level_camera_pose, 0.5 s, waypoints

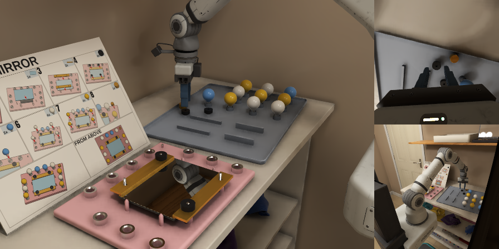R -3 423 1111, 0 100 0, 15 0 99, 38. Base. Camera 475, 0 41 91, 100 0 0
R499606528500600500515500599038 B500500500

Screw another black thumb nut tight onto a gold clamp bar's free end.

R499614528500600500515500599038
